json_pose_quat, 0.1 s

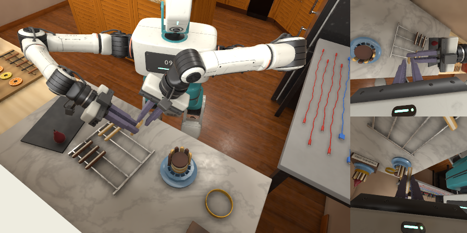R 418 -74 1044, 0 76 -65, -100 -5 -6, 14. L 420 -38 1099, 0 -47 -88, 0 -88 47, 17. Base. Camera 812 98 1618, -63 -6 -77, -15 99 5
{"right": {"position": [0.418, -0.074, 1.044], "rotation": [0.306, -0.667, 0.617, 0.284], "gripper": 0.014}, "left": {"position": [0.420, -0.038, 1.099], "rotation": [0.243, 0.970, -0.001, 0.000], "gripper": 0.017}, "base": [0.000, 0.000, 0.000]}

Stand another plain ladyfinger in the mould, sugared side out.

{"right": {"position": [0.419, -0.073, 1.045], "rotation": [0.303, -0.643, 0.637, 0.299], "gripper": 0.010}, "left": {"position": [0.421, -0.043, 1.091]}}
